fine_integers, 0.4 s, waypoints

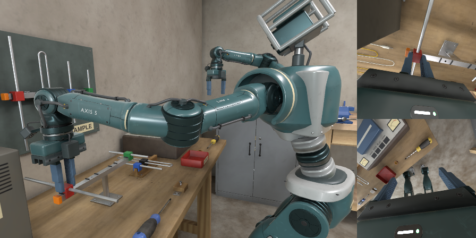R 457 -85 305, 0 0 -100, 0 -100 0, 110. L 296 722 120, -1 -1 -100, 44 -90 0, 21. Base. Camera -249 823 366, 74 -65 -18, -67 -75 -2
45713,-8473,30520,-31408,12,-8,11000,29586,72182,11979,30572,7029,-158,2066,0,0,0

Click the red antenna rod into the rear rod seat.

45749,-8472,30510,-31409,13,-2,11000,29586,72182,11979,30575,7029,-149,0,-10,0,0
